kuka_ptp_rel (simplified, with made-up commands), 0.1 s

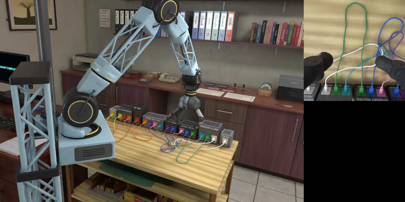R joints 3 35 26 110 -24 39 -95, 652 183 1004, 1 0 -100, -68 74 -1, 66, tips 0 -46 171, 30 125 157, 0 44 173, -30 124 157. Torso joints 585. Base. Camera -5 -985 1565, 33 89 -31, 94 -34 4

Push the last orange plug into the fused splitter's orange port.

END
